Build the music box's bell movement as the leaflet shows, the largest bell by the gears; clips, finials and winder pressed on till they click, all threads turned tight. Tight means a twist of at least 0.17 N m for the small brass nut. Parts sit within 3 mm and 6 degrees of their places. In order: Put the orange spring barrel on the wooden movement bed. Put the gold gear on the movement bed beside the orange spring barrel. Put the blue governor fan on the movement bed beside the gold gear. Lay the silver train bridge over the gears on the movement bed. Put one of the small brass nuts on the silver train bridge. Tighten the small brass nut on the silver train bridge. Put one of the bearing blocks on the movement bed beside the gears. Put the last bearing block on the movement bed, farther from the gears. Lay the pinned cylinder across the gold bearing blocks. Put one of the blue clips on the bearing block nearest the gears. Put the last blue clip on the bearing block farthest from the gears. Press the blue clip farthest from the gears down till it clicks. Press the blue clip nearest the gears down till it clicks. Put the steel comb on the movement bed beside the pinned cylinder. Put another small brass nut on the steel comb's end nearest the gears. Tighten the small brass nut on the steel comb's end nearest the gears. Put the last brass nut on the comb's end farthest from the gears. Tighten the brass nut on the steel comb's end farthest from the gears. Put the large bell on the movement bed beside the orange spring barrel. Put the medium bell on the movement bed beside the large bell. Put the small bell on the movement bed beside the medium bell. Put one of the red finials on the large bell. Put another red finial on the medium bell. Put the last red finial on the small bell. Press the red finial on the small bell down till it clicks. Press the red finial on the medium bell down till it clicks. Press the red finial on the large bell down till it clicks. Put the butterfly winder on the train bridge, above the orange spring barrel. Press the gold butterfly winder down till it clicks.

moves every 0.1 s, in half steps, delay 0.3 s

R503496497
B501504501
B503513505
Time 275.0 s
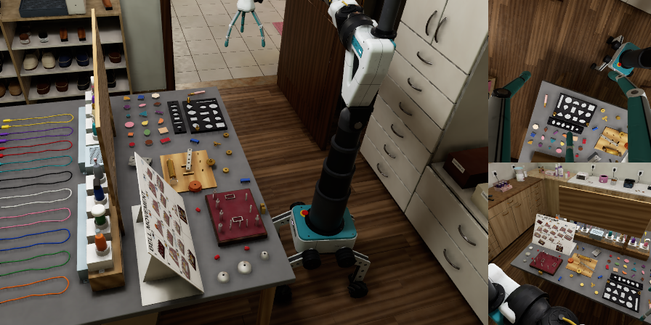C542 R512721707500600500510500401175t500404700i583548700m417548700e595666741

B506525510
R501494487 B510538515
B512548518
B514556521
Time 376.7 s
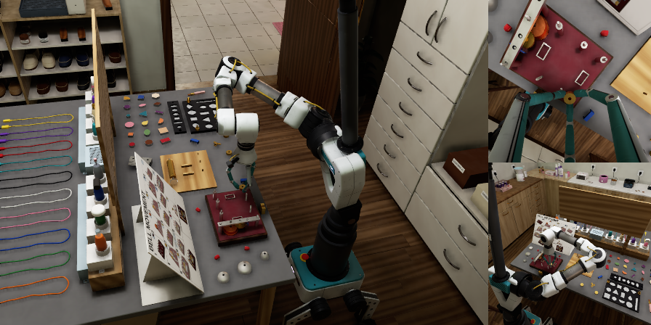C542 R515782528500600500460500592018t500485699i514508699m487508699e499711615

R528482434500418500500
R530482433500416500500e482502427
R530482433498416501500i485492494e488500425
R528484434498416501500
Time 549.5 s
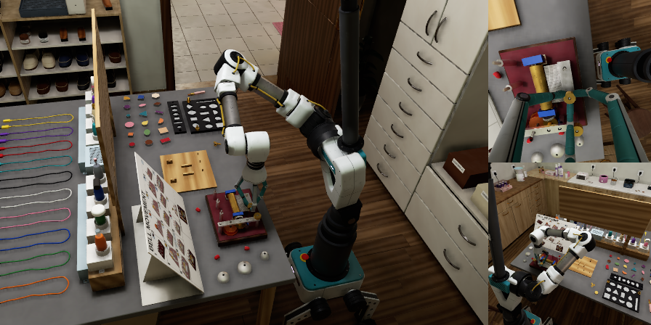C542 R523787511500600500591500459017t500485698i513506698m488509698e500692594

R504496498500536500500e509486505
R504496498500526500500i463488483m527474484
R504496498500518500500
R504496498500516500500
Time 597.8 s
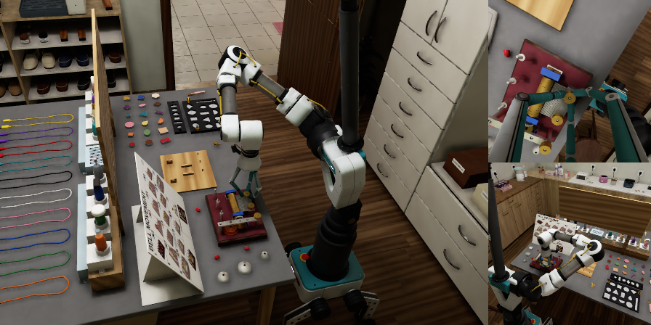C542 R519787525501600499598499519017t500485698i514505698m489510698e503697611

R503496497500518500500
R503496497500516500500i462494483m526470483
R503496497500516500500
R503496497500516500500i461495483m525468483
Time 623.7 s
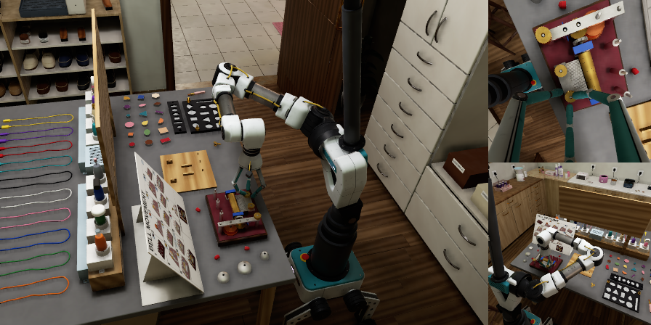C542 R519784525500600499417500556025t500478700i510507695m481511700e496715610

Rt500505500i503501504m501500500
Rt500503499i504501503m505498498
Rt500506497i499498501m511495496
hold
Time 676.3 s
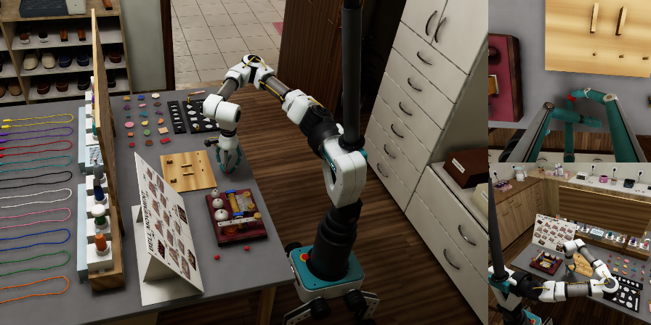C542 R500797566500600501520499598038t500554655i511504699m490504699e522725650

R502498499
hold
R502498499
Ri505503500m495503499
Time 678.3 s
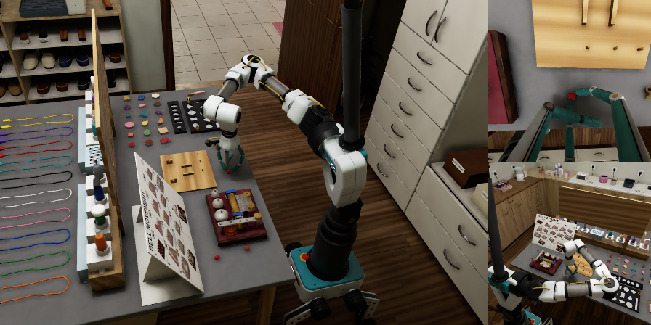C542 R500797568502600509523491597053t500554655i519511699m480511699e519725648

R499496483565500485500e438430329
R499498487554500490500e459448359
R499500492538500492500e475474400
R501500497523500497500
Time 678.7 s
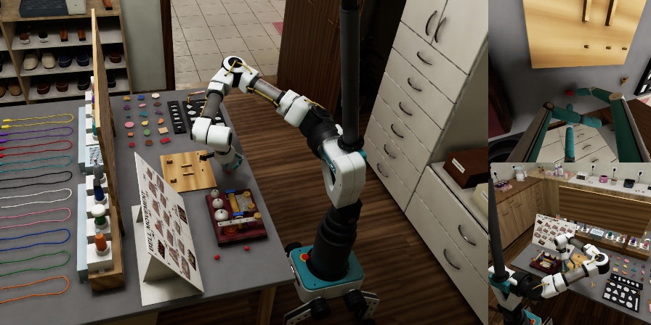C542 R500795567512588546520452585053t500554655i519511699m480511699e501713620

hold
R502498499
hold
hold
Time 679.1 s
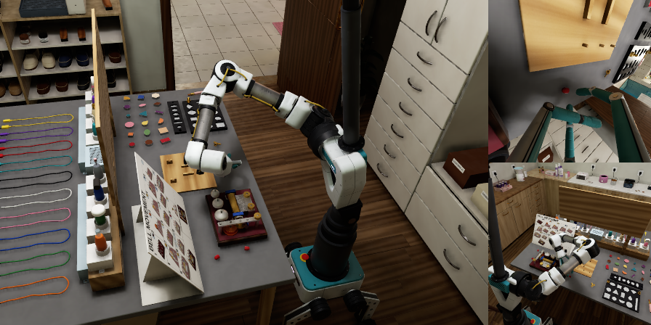C542 R500794567517571568517430569053t500554655i519511699m480511699e495706599

R502514499
R501530502499500498500
R501540502
R502538499
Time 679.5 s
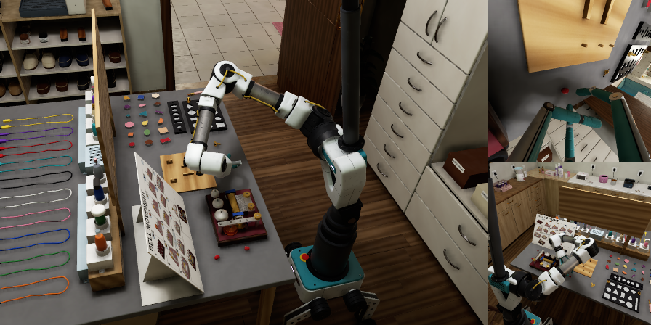C542 R500794567516571569517429569053t500554655i519511699m480511699e495706598

R504524498
R504510498
hold
hold
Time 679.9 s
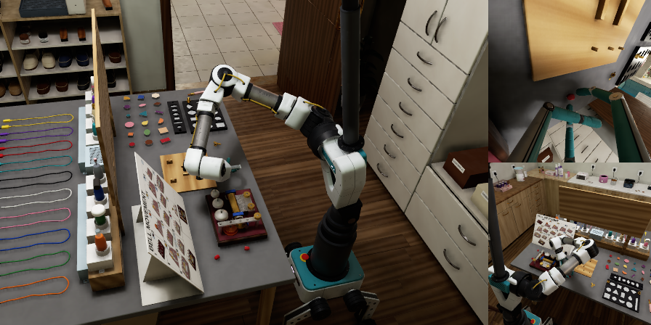C542 R500801567517571569516429569053t500554655i519511699m480511699e493710598

Ri495497502m506497501
Ri492496499m508495499
Ri491495498m509495498
Ri490494497m510494498
Ri491495498m509495498
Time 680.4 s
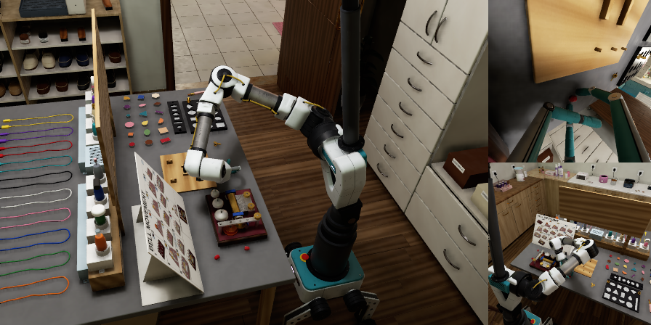C542 R500802567517571569516429569049t500554655i517510700m483510700e493711597

Rm509495498
Rm509497497
Ri491497497
hold
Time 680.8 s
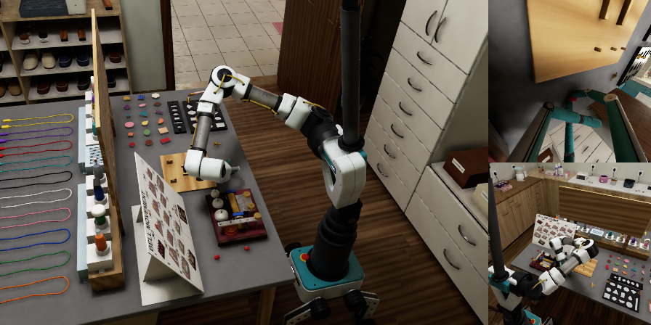C542 R500801567517571569516429569039t500554655i511505699m489505699e493711597

hold
R501480493494500502500
R501458482487500505500
R501434456469500509500
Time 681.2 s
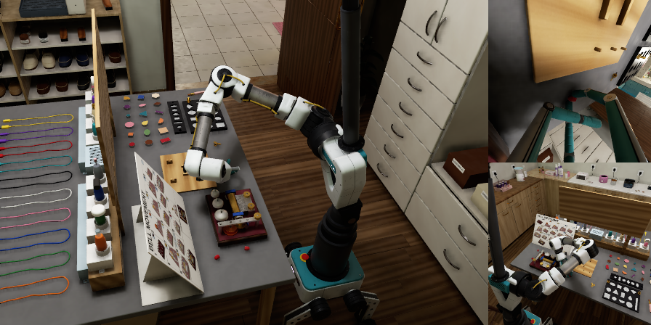C542 R500801567517571569516429569039t500554655i511505699m489505699e493711597

R501422430449500513500
R499416411435500517500e541460576
R500416404428500520500e544470583
R500420398424500520500e544484583
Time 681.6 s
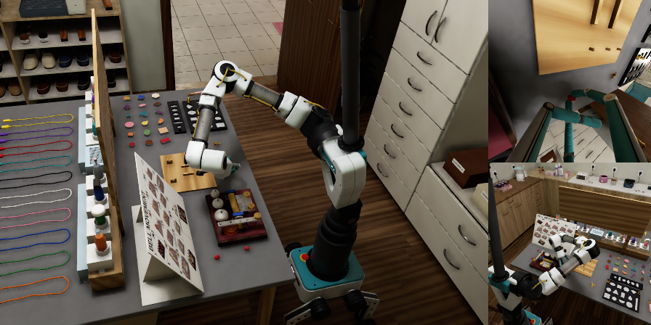C542 R500795562514579560519438576039t500554655i511504699m489504699e495707601

R501428395422502520500
R498442394419502519500
R499456392417502520500
R499472392415500521500
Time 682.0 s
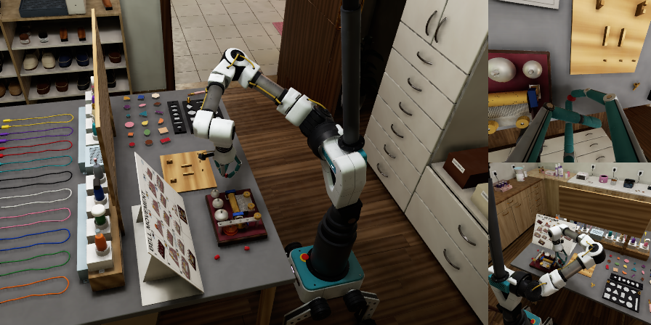C542 R499784546505596527523472593038t500554655i511504699m489504699e502701614

R499486390415500521500e529566579
R498496392415502521500e528572571
R499504396421502518500e521574560
R503514420439500515500e514564542
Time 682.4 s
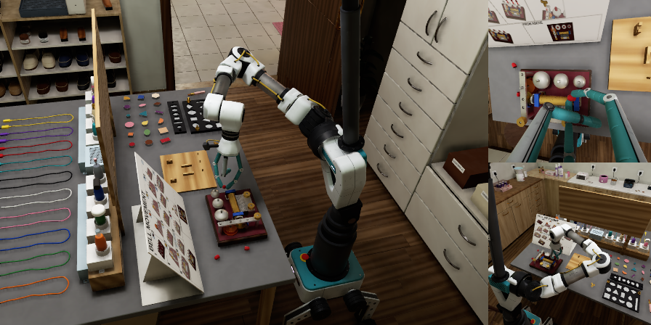C542 R497776524493598479524522595038t500554655i511504699m489504699e508706627

R503522446459500511500
R505520472478500505500
hold
hold
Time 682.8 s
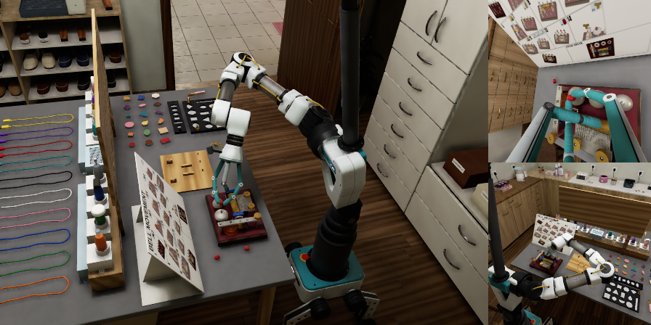C542 R496775503482575437519566573038t500554655i511504699m489504699e511717636

R504500498
hold
hold
hold
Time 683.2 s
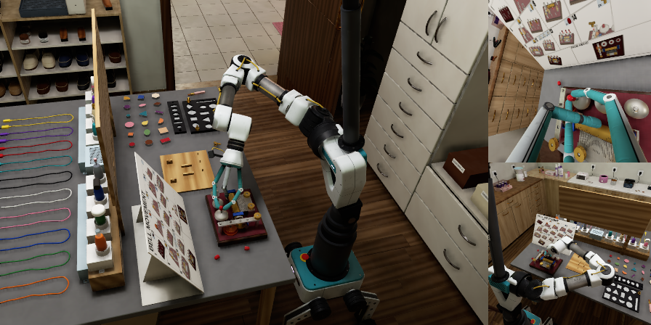C542 R496777500482571432518571568038t500554655i511504699m489504699e511720638

R504498498498500501500
R503502501489500500500
R505504502483500501500
R505508502483500501500
R504510500489500500500
R504512498
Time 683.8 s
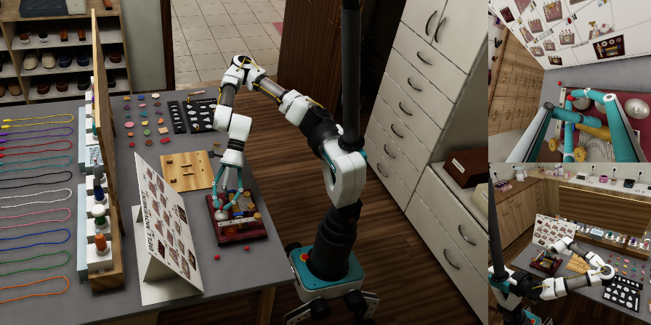C542 R496777500482569430518572567038t500554655i511504699m489504699e511721639

R504514498
R504514498
R503512497
R503508497
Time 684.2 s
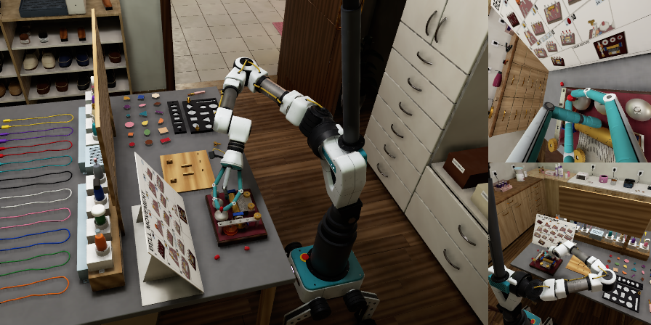C542 R496779500481564425518577561038t500554655i511504699m489504699e514725642

hold
hold
hold
Ri504503499m495503499
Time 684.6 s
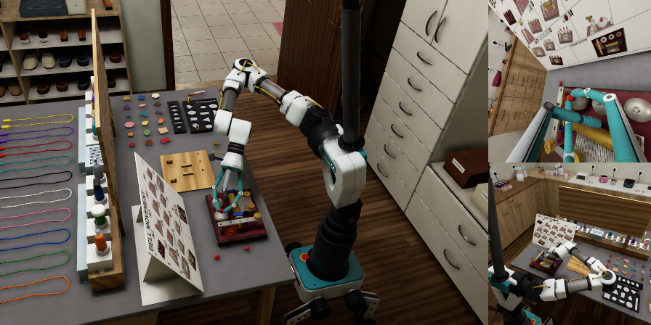C542 R496781500481564425518577561038t500554655i511504699m489504699e514726642

Rm496503499
Ri504503499m496503499
Ri507504500m493504500
Ri506505501m494505501
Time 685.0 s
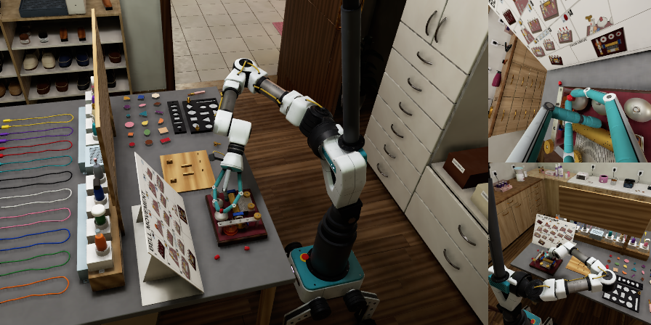C542 R496781500481564425518577561039t500554655i511504698m489504698e514726642

Ri504504502m496504502
hold
Ri499501501
Ri498502501m501500500
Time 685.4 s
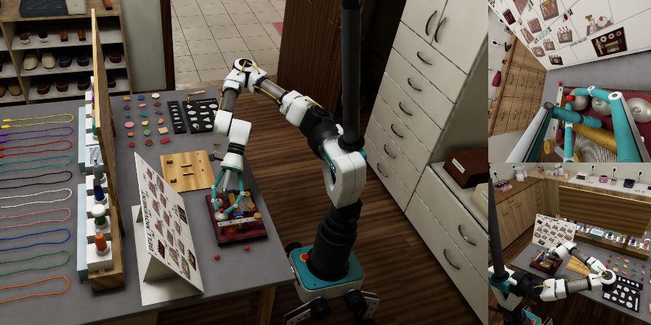C542 R496781500482564425518577561051t500554655i519509698m481509698e513726642

Ri498503501
Ri497504501
Rm502501500
Ri497504500
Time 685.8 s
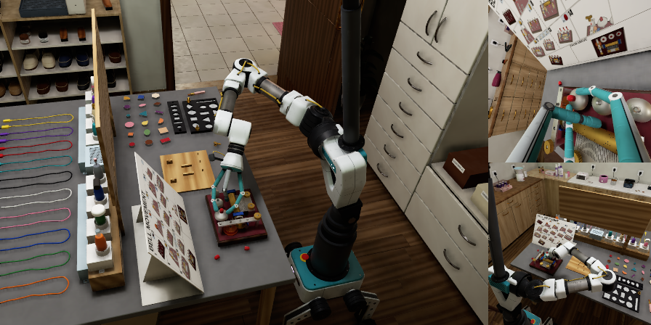C542 R496781500481564425518577561053t500554655i520510700m480511699e513726642

Ri497504499m503503501
R505492502i497504498
R507478510i498504498m502503501
R517464499514498498500m500502500
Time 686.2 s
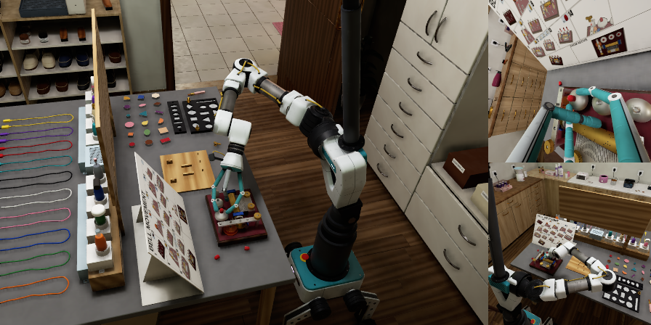C542 R496781500481564425518577561052t500554655i519511700m481510699e514726642

R530456468540494498500i502499500m499499499e446416414
R542458434564490497500i502497501m498498499e409380337
R539468429564492497500i502497501
R503500497498500501500i499495501e507512517
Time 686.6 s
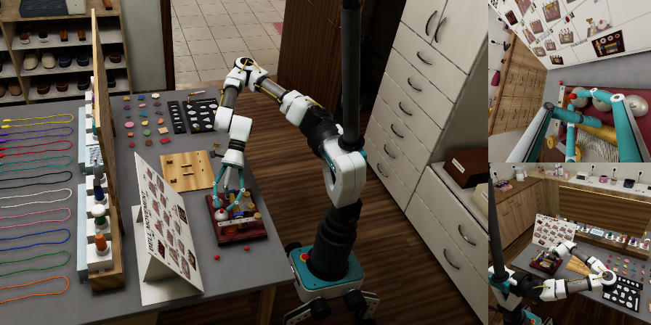C542 R498778501482567428518574564053t500554655i517515698m483513700e514725643

Ri494492499
R487514531
hold
hold
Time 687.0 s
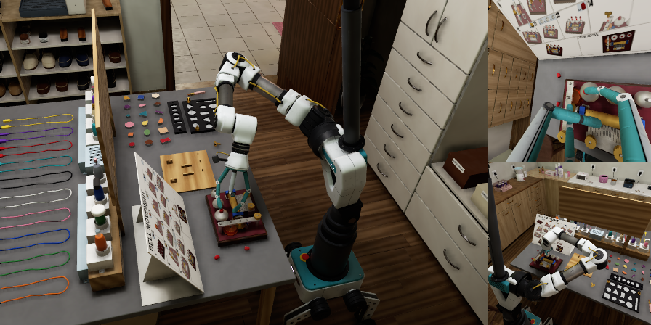C542 R501775495485582445517558580059t500554655i527518701m481511699e503708621

hold
R505498496502500499500i499499500
R510496487513500499500i498498500
R518492471525498498500i498497500
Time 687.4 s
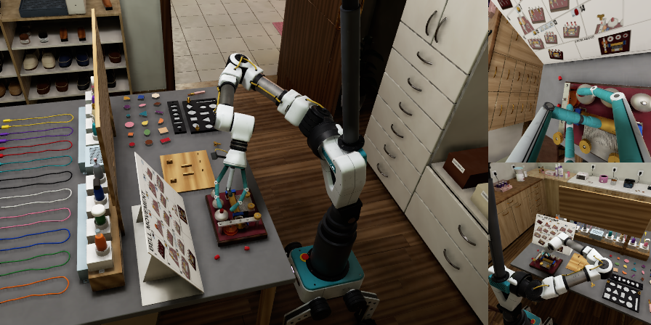C542 R500776498484576437517565574054t500554655i521513699m481511699e507715631

R530486448544494496500
R538484432559490495500i499498500
R547494421569488494500e462402284
R550508418575488492500
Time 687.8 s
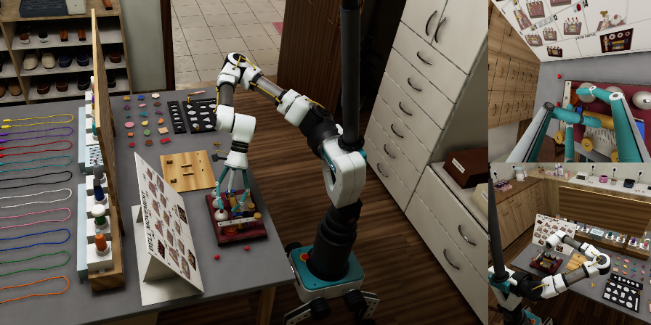C542 R502776496485582444517558580053t500554655i520510699m481511699e504712626

R551532415577488491500
R549554416576488489500
R549572421569488488500
R546576428563490489500
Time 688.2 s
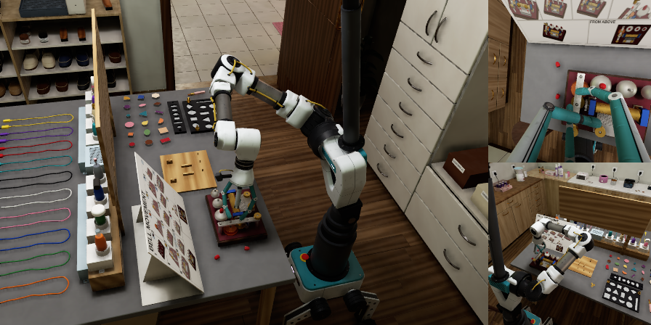C542 R509777485492598481513520597052t500554655i519509699m481511699e497696590

R537564445549492492500
R528548460536494493500
R517526478
R509512492508498499500
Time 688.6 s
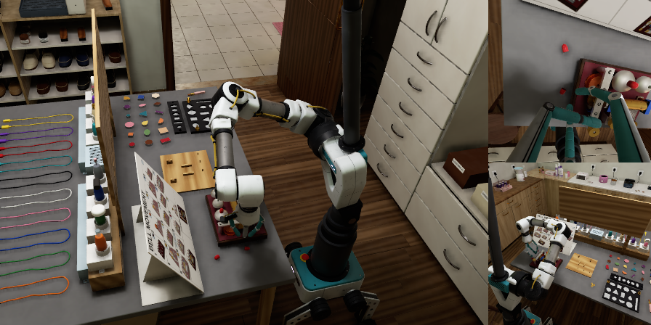C542 R517787476499598518507482598052t500554655i519509699m481511699e500698548

hold
hold
hold
hold
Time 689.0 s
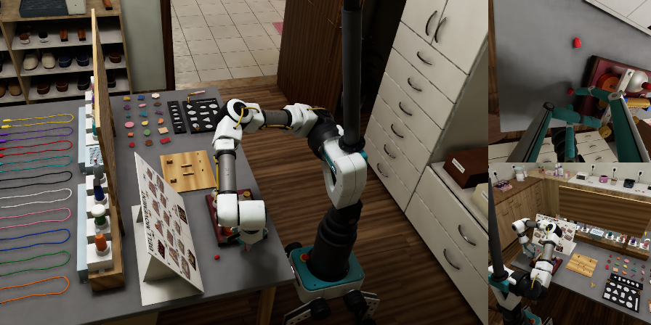C542 R520793471501594534503466594052t500554655i519509699m481511699e504704533

hold
R500498500
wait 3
R501516502
R501532502
R501542502
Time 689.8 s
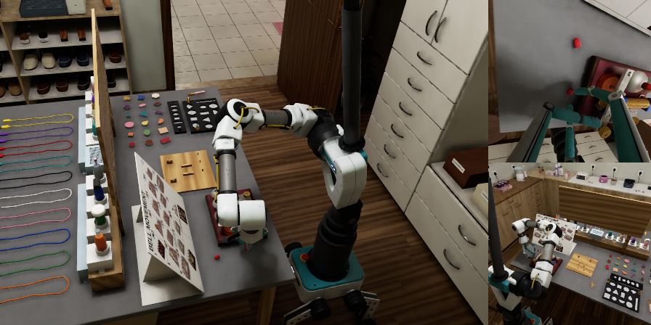C542 R520794472501594534503466594052t500554655i519509699m481511699e504704533

R502536499
R502522499
R502510499
hold
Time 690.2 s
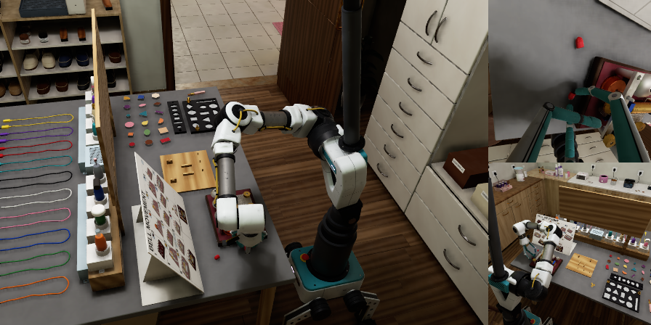C542 R520798472501594534503466594052t500554655i519509699m481511699e503706532

hold
Ri500502500m504497501
Ri494498500m507496499
Ri492497499m507496499
Rm509494497
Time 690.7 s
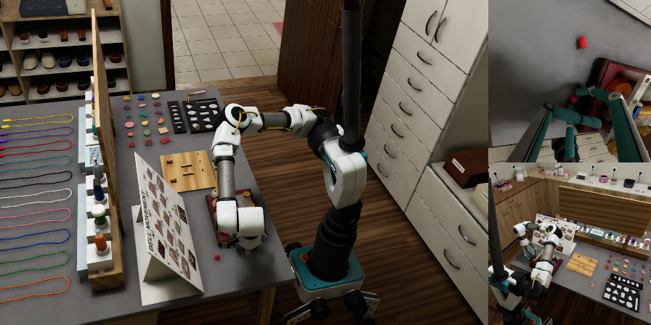C542 R520801472501594534503466594052t500554655i519509699m481511699e503708532

Rm508495498
Rm508495498
Ri496499499m506498499
Ri495499499m505499499
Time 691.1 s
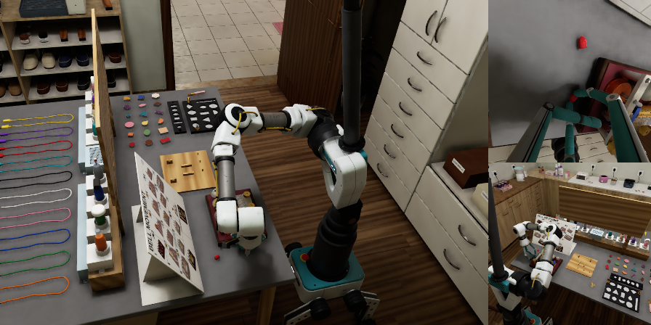C542 R520801472501594534503466594044t500554655i515508699m487507699e503708532

Ri495498499m505500499
hold
Rm505500499
Rm505501499
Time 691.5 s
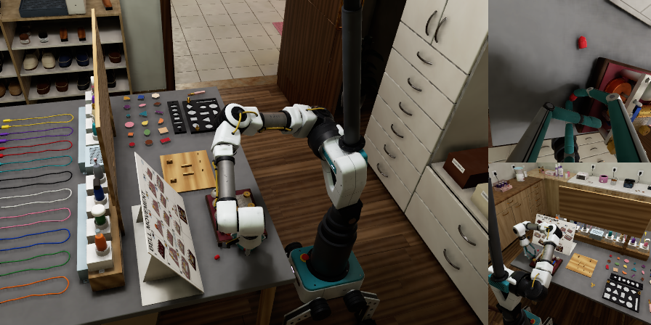C542 R520801472501594534503466594043t500554655i515508699m489505699e503708532

Ri495497498
hold
hold
R503494492
R504486483
